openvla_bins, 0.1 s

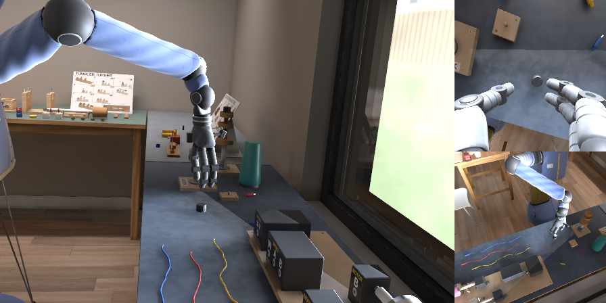R -84 86 1510, -3 97 24, 42 23 -88, 62, tips 0 -43 176, 15 41 178, -15 41 178. Base. Camera 529, 7 -97 -22

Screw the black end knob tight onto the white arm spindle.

128 134 125 127 127 131 104 128 128 128 128 128 128 128 128 128 128 128 128
